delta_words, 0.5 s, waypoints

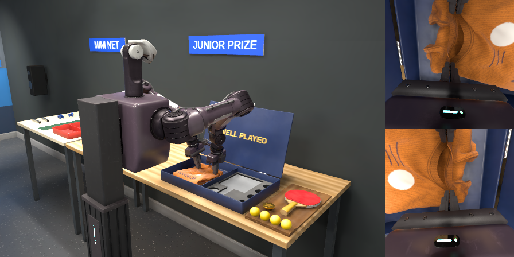R 115 666 1547, -2 98 21, 66 -14 74, 2. L 26 666 1632, 21 98 0, -68 14 -72, 2. Base. Camera 1500, 0 27 96, 100 1 0

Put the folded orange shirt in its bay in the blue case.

R right 6 up 37 away 5 close 1 L right 5 up 37 away 6 close 2 B500500500
